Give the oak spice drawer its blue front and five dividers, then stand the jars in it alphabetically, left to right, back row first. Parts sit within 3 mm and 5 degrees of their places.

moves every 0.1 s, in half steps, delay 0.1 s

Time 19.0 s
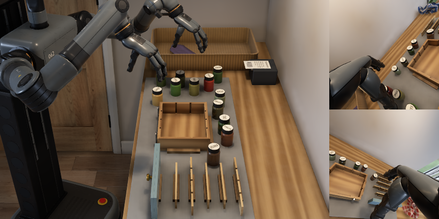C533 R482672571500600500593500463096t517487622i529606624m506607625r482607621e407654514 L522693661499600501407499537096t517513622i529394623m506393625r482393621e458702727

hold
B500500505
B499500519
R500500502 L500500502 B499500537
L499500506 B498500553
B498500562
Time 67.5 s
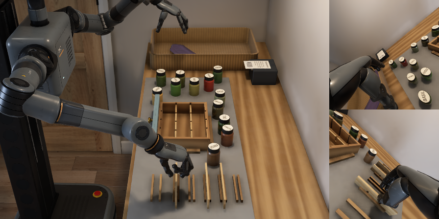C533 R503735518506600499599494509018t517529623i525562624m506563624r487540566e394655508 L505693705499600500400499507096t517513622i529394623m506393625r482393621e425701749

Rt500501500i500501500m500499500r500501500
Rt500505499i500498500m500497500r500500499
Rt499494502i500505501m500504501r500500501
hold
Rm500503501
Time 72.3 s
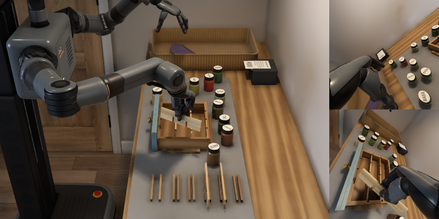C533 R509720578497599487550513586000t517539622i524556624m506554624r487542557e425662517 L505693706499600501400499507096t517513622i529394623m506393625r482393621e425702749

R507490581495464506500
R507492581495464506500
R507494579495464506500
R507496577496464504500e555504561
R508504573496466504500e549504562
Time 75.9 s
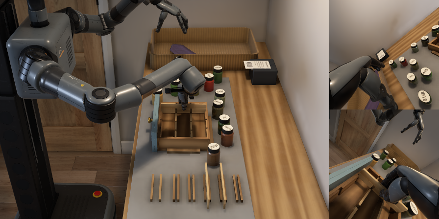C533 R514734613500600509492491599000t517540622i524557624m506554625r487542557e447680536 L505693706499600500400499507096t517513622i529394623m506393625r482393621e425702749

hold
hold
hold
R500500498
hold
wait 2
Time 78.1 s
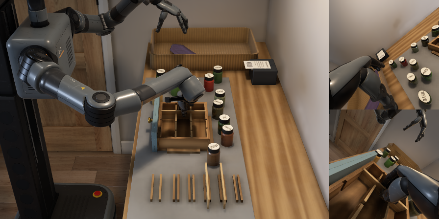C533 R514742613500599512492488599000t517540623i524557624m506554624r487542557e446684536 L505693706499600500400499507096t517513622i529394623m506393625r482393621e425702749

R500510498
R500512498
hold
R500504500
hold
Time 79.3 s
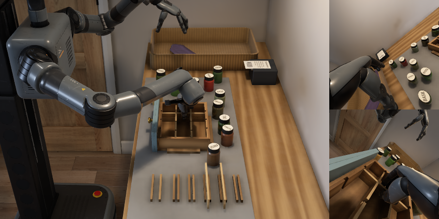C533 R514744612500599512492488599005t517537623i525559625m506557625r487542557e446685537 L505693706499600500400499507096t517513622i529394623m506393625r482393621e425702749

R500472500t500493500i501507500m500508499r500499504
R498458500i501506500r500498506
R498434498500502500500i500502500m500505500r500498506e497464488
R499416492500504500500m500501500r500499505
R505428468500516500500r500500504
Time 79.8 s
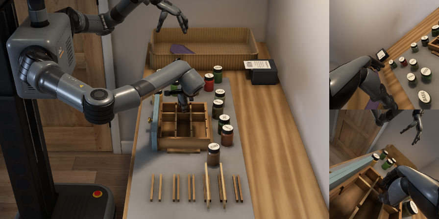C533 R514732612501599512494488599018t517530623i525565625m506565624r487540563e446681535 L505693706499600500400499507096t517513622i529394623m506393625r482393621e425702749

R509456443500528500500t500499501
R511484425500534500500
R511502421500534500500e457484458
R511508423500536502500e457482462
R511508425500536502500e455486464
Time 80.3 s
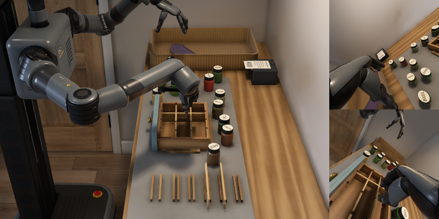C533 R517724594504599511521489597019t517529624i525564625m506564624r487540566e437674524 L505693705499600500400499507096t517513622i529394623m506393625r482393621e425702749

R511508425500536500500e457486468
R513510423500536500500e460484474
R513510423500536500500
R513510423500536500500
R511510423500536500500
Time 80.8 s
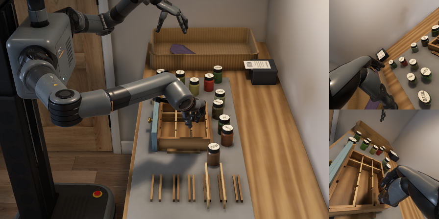C533 R520727573507599509554489584019t517529624i525564625m506564624r487540566e425669516 L505693705499600500400499507096t517513622i529394623m506393625r482393621e425702749

R511508423498536500500
R511508423498536500500
R513508423500536500500
R513510425500536500500
R513510425500536500500
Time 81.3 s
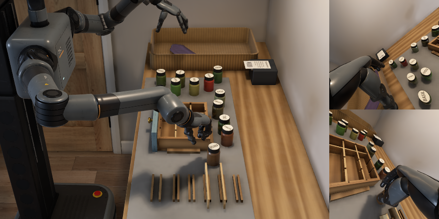C533 R523729552509599506579489560019t517529624i525564625m506564624r487540566e417667512 L505693706499600500400499507096t517513622i529394623m506393625r482393621e425702749

R511508423500536500500
R511508423498536500500e490486497
R513510423498536500500e492492497
R513508425500536500500e494502497
R510510427500534500500e494504497
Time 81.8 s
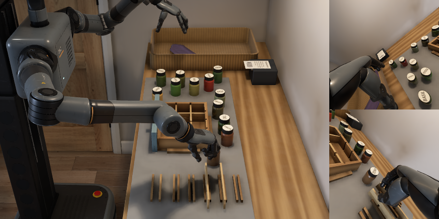C533 R526732530510599502595490530019t517529624i525564625m506564624r487540566e413665511 L505693706499600500400499507096t517513622i529394623m506393625r482393621e425702749

R510508433498532500500e500502500
R508514451498524500500e502508500
R505516470498514500500e502510500
R501512486500506500500
hold
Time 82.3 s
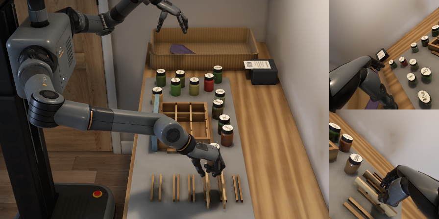C533 R528735516510599499599490508019t517529624i525564625m506564624r487540566e413666511 L505693706499600500400499507096t517513622i529394623m506393625r482393621e425702749

hold
hold
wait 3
R498510500
R496522502
R498534502
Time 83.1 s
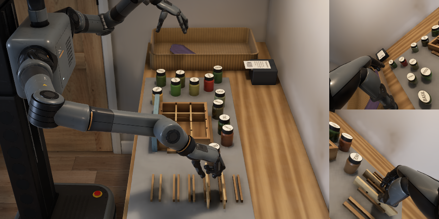C533 R528736516510599499599490508019t517529624i525564625m506564624r487540566e413667511 L505693706499600500400499507096t517513622i529394623m506393625r482393621e425702749

R498538500
R498534500
R498524500
R500512500
hold
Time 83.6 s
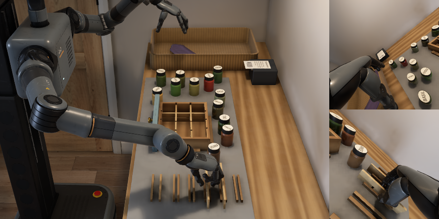C533 R527745516510599499599490508019t517529624i525564625m506564624r487540566e414671511 L505693705499600500400499507096t517513622i529394623m506393625r482393621e425702749

R500500500498502502500
hold
R500500500500500500500
hold
hold
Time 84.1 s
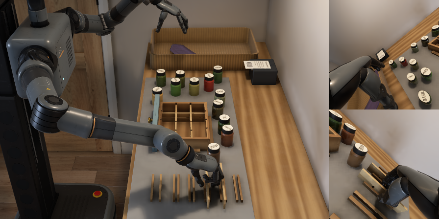C533 R527745516510600498599491507019t517529624i525564625m506564624r487540566e414671511 L505693706499600500400499507096t517513622i529394623m506393625r482393621e425702749

Rt500504500i500497500m500498500
Rt500506500i500495500m500496500
Rt500506500m500496500
Rt500506500i500495500m500496500
Rt500505500i500495500m500496500
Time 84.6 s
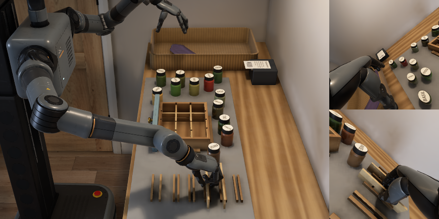C533 R527745516510600498599490507008t517535624i525559625m506561624r487540566e414671511 L505693706499600500400499507096t517513622i529394623m506393625r482393621e425702749

Rt500505500i500495500m500496500
Rt500500499i500500499m500495500
Ri500500499m500495500
Rm500498500
Rt502518495i499491498m500496497r500500499
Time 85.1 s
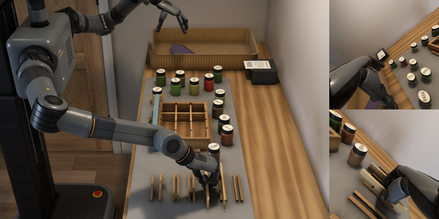C533 R527745516510600498599490507004t516535624i524558625m506555625r487540566e414671511 L505693706499600500400499507096t517513622i529394623m506393625r482393621e425702749

Rt504532487i499484494m500489493r500500497
Rt506540479i498479491m500484490
R500496500i498478490m500483490r500500497
R500480502r500500497
R500458504500498500500t506537480r500500497
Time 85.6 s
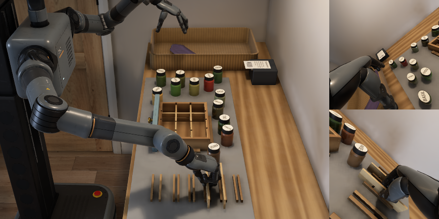C533 R527745516510600499599491507000t516540623i524557625m506555624r487540563e414671511 L505693705499600500400499507096t517513622i529394623m506393625r482393621e425702749

R499434514500492500500r500500497
R495418530498484502500
R490430547496476504500r500501497
R489452561495468506500
R490474565495464506500
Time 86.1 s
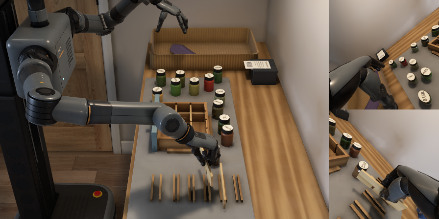C533 R526728524508600498597492522000t516540623i524556625m506555624r487541558e411664510 L505693706499600500400499507096t517513622i529394623m506393625r482393621e425702749

R490486567495464506500m500482489r500501499
R488494567495464508500e517492508
R488494567495464506500e519496508
R490492567495464506500e519504508
R488494567497464506500e527504510
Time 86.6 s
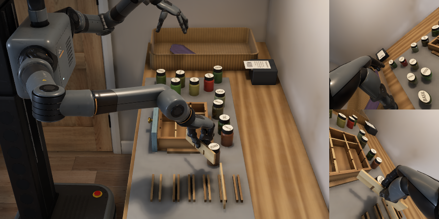C533 R523724543504600495584499554000t516540623i524556625m506555624r487542557e415663512 L505693706499600500400499507096t517513622i529394623m506393625r482393621e425702749

R488494565497464506500
R488494565495466506500
R488492567495466506500
R488494567495464506500
R488494565495464506500t508536480r500501500
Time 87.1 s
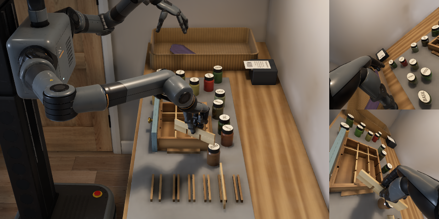C533 R520723561501600492561506579000t516540623i524556625m506555624r487542557e422664515 L505693706499600500400499507096t517513622i529394623m506393625r482393621e425702749

R488494565495466506500
R488494565495466506500
R488494567495464506500
R488494567497464506500e543502532
R488494567497464506500
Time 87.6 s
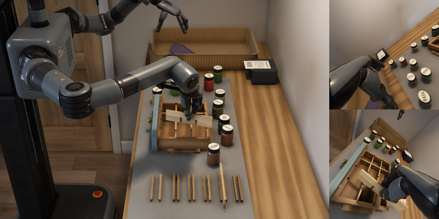C533 R517721580499599488530512595000t516540623i524556625m506555624r486543557e433667521 L505693705499600501400499507096t517513622i529394623m506393625r482393621e425702749

R488494567495466506500
R488498565495466506500
R489512559496468504500
R492526551498474504500
R493536532498484502500
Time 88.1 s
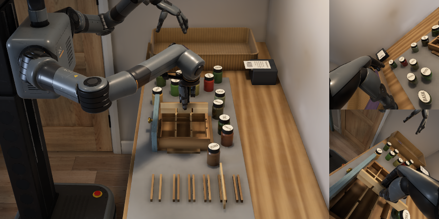C533 R514722597499599484498516599000t516540623i524556625m506555624r486543557e444668531 L505693706499600501400499507096t517513622i529394623m506393625r482393621e425702749

R497536512500492500500
R498522504
R500506500500500500500
Ri498478489
hold
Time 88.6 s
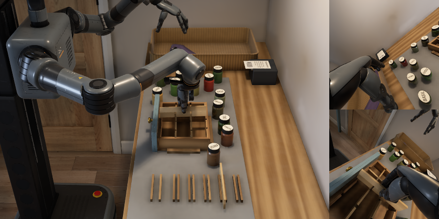C533 R513728600499599483492517598000t516540623i524556625m506555624r486543557e447672535 L505693705499600501400499507096t517513622i529394623m506393625r482393621e425702749

hold
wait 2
R500508498500506502500e498496498
R502516498500510502500e498498498
R504516498
R502514500500502500500
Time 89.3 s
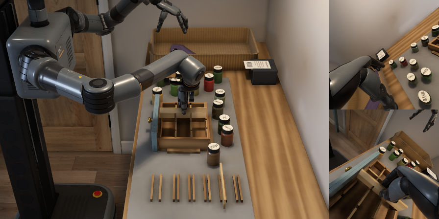C533 R514730600497599483496517599000t516540623i524556625m506555624r486543557e447672535 L505693706499600500400499507096t517513622i529394623m506393625r482393621e425702749

R500508504
R499502508502500500500
R500500502514500499500
R501500490528500498500
R499502484534500499500
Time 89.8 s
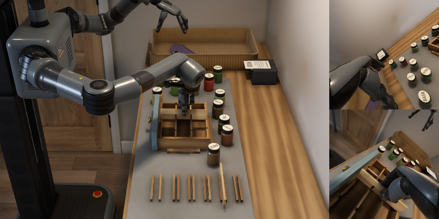C533 R514732601497599487497512599000t516540623i524556625m506555624r486543557e446673534 L505693706499600500400499507096t517513622i529394623m506393625r482393621e425702749

R499506484532500499500
R499508488520500498500
R501508494
hold
hold
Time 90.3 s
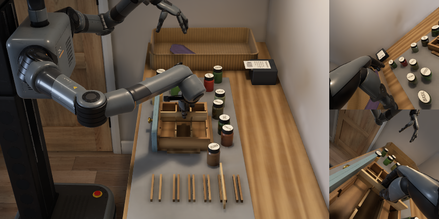C533 R514733598499600510497490599000t516540623i524556625m506555624r486543557e441679529 L505693705499600500400499507096t517513622i529394623m506393625r482393621e425702749

R500502500
hold
hold
Rt507535481i498477489
hold
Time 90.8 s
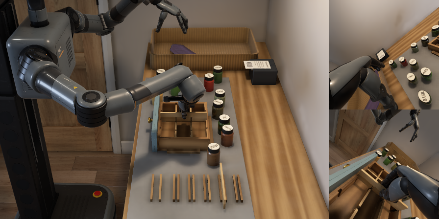C533 R514734598499600509497491600000t516540623i524556625m506555624r486543557e441679529 L505693706499600500400499507096t517513622i529394623m506393625r482393621e425702749

hold
R500502500
R500506500498500502500
R500510500
R500512500
R498512500
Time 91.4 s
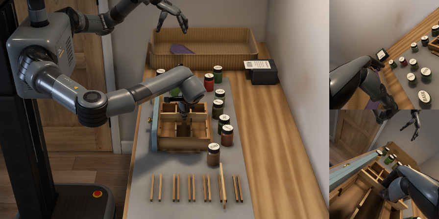C533 R514735598498600508497492600000t516540623i524556625m506555624r486543557e441679530 L505693706499600500400499507096t517513622i529394623m506393625r482393621e425702749

R498510500
R500510500
R500510500
R500512500
R500512500e500498500
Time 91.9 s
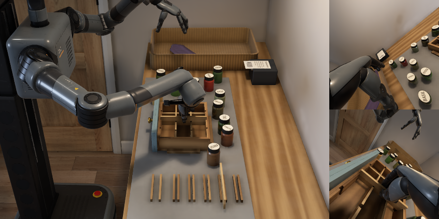C533 R513739598498600508497492600000t516540623i524556625m506555624r486543557e441681530 L505693706499600500400499507096t517513622i529394623m506393625r482393621e425702749

R500510500
R500508500
R500512500
R500512500
R500510500
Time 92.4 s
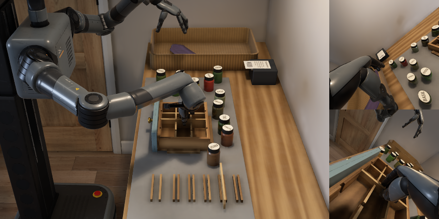C533 R514742598498600508497492600000t516540623i524556625m506555624r486543557e442682530 L505693706499600500400499507096t517513622i529394623m506393625r482393621e425702749

R500510500
R498512500
R500510500
R500506500
hold
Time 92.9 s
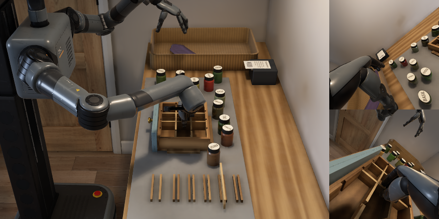C533 R513744598498600508497492600000t516540623i524556625m506555624r486543557e442683531 L505693706499600500400499507096t517513622i529394623m506393625r482393621e425702749

hold
R500502498t505526489i499483492m500488493
Rt501508497i500495498m500496498
R500500498t500499500i500501500m500501500
Rt500499500i500501500m500501500
R500496500t500499500i500501500m500501500
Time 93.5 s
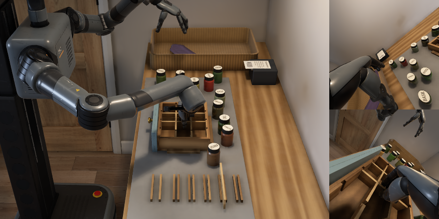C533 R513744598498600508497492600002t516538624i524557625m506556624r486543557e442683531 L505693706499600500400499507096t517513622i529394623m506393625r482393621e425702749

R500488500t500498500i500502500m500502500
R500472500t500493500i501506500m500506500r500499502
R500456500t501492500i501507500m500508500r500499505
R500432498t501494500i500504500m500505500r500499505
R503414492500504500500t500498500r500499505e497458490
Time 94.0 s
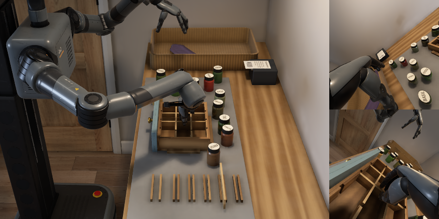C533 R514739598498600508497492600015t516531624i525563625m506563624r487542559e441681530 L505693706499600500400499507096t517513622i529394623m506393625r482393621e425702749

R509428471500518500500r500499505
R516456449500530500500r500499504
R520482435500534500500
R522498432500536500500
R524506432500536500500
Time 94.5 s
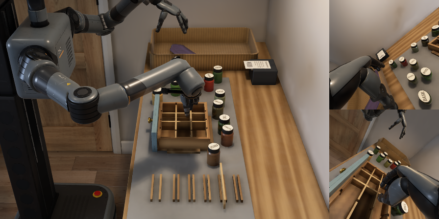C533 R517723588500600508516492598019t517529624i525565625m506564624r487541566e436673524 L505693706499600500400499507096t517513622i529394623m506393625r482393621e425702749

R522508434500536498500e470486477
R522508436500536498500
R522506434500536498500
R522508434498536500500
R522506434498536500500
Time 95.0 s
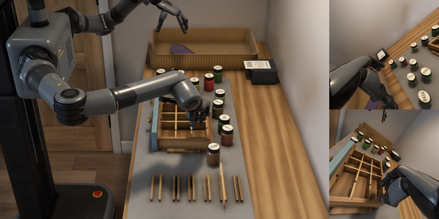C533 R523725570504600508549491587019t517529624i525565625m506564624r487540566e428670518 L505693706499600500400499507096t517513622i529394623m506393625r482393621e425702749

R522506436500536498500
R522508434500536498500
R522508434500536498500
R522506434500536498500
R522506436500536500500e490486497
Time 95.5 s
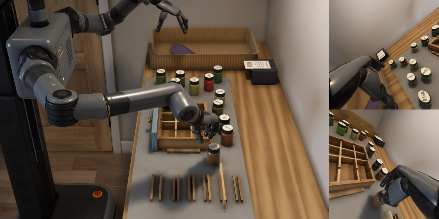C533 R529727551507600506576491565019t517529624i525565625m506564624r487540566e423669515 L505693706499600500400499507096t517513622i529394623m506393625r482393621e425702749

R522508434498536500500
R522506434498536498500
R522508436500536498500
R522506434500538498500
R522508436498536500500
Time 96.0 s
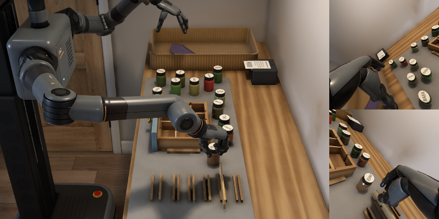C533 R535729533509600503593490535019t517529624i525565625m506564624r487540566e422667514 L505693706499600500400499507096t517513622i529394623m506393625r482393621e426702749

R521512438498534500500
R521518444500532498500
R513526461500522498500
R506530478498512500500
R503520492
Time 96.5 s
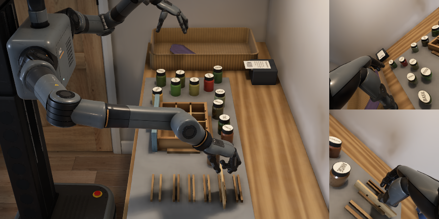C533 R540733517510599500599490506019t517529624i525565625m506564624r487540566e424670515 L505693706499600500400499507096t517513622i529394623m506393625r482393621e425702749

hold
hold
hold
hold
hold
hold
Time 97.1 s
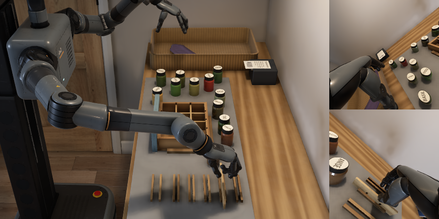C533 R541736516510599498599490504019t517529624i525565625m506564624r487540566e424671516 L505693705499600500400499507096t517513622i529394623m506393625r482393621e425702749

R496510500
R494522499
R496532500500502500500
R498536498
R498532500
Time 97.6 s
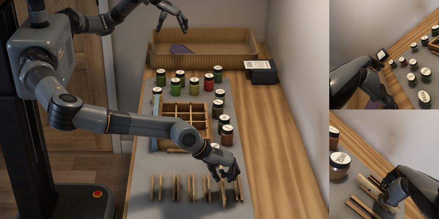C533 R540741516510599498599490503019t517529624i525565625m506564624r487540566e424673516 L505693705499600500400499507096t517513622i529394623m506393625r482393621e425702749

R498524500
R500512500
hold
hold
Rt500504500i500496500m500497500
Rt500506500i499493500m500495500
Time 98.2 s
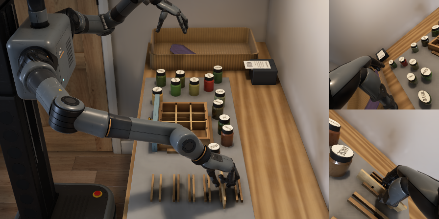C533 R540745516510599498599490503019t517529624i525564625m506564624r487540566e425675516 L505693706499600500400499507096t517513622i529394623m506393625r482393621e425702749

Rt500506500m500495500
Rt500506500i499493500m500495500
Rt500505500i499493500m500495500
Rt500502500i500495499m500495500
Rt500500499i500498498m500495500
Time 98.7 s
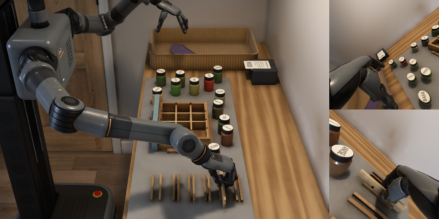C533 R540745515510599498599490503004t516536624i524556626m506556625r487540566e425675516 L505693706499600500400499507096t517513622i529394623m506393625r482393621e425702749

Rt501510497i499492498m500497499
Rt503526490i499486495m500492495r500500498
Rt505538482i498479491m500486491r500500497
R500498500t506540478i498476488m500483489r500500497
R500480500r500500497
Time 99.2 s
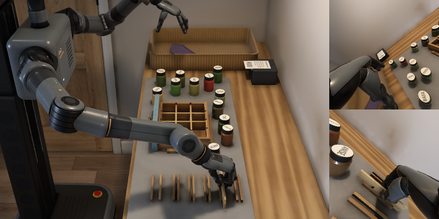C533 R540745515510599498599490503000t516538624i524555626m506554624r487541564e425675516 L505693706499600500400499507096t517513622i529394623m506393625r482393621e425702749

R500458502r500500497e496478496
R498428504500498500500r500500497e490462495
R495410508500494500500
R490412525498484502500t508538479r500501497
R484428543495474506500
